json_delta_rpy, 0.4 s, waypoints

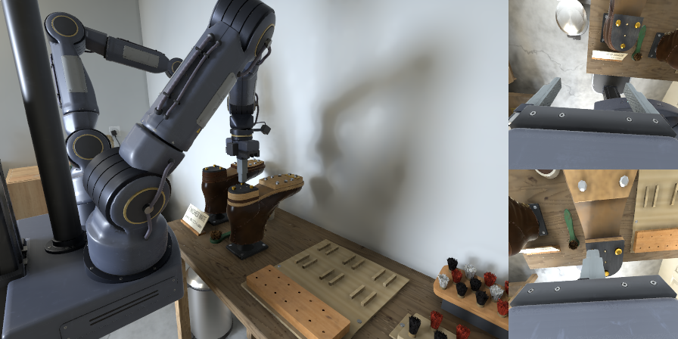R 425 -37 228, 0 0 -100, -1 -100 0, 0. L 364 258 339, 0 0 -100, 0 -100 0, 110. Base. Camera -43 -671 473, 61 75 -27, 78 -63 0

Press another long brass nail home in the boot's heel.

{"right": {"position": {"x": -0.5, "y": -42.4, "z": 3.8}, "rotation": {"roll": 0.1, "pitch": -0.1, "yaw": 0.0}}, "left": {"position": {"x": -0.8, "y": -0.4, "z": 1.2}}, "base": {"forward": 0.2, "left": 0.1, "turn_left": 0.0}}
